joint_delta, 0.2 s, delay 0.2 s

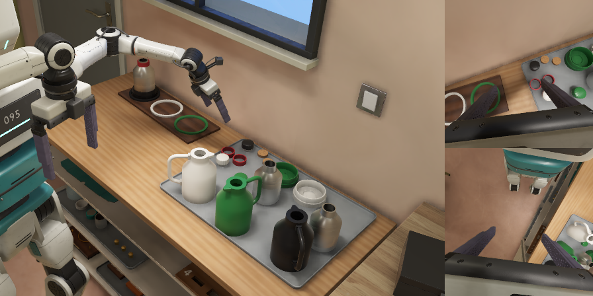R joints 136 17 -99 89 -47 96 -108, 370 -34 435, 0 0 -100, 0 100 0, 128. L joints 101 103 -104 92 -114 71 55, 342 722 169, 21 38 -90, 88 -48 0, 120. Torso joints 390. Base. Camera 1063 -666 1107, -36 73 -58, 88 48 5

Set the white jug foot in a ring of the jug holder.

R502501501503501500502500 L499501500504497499504500 B565496441
